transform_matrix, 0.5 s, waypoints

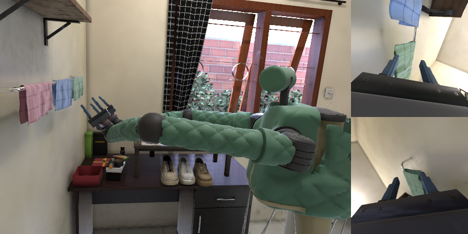R 1084 -265 1238, 66 15 73, 68 27 -68, 56. L 1034 -48 1259, 60 9 79, -73 -32 60, 56. Base. Camera 461 1174 1457, 9 -98 -19, -99 -10 6
right matrix: 0.304 0.685 0.662 1.084 -0.950 0.273 0.154 -0.265 -0.075 -0.676 0.733 1.238; gripper: 0.056
left matrix: -0.308 -0.735 0.604 1.034 0.943 -0.318 0.094 -0.048 0.123 0.599 0.791 1.259; gripper: 0.056
base: 0.000 0.000 0.000

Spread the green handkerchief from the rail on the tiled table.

right matrix: 0.259 0.794 0.550 1.107 -0.966 0.213 0.147 -0.221 0.000 -0.569 0.822 1.234
left matrix: -0.257 -0.791 0.555 1.057 0.966 -0.212 0.145 -0.032 0.003 0.574 0.819 1.232
